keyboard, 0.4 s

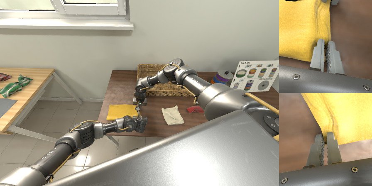R -2 772 410, -5 100 1, -100 -5 5, 8. L 1 769 314, -1 82 58, 100 5 -6, 7. Base. Camera 786, 0 81 59, 100 0 0

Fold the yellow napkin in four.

R> a6 w1 x8 L> a6 f1 x6
